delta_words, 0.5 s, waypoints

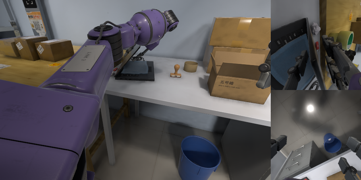R 273 109 150, 0 100 0, -42 0 91, 128. L -18 196 737, -67 68 30, -70 -71 7, 42. Camera 326, 0 50 87, 100 0 0

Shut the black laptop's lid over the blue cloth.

R right 0 tipaway 0 L right 24 up 18 near 5
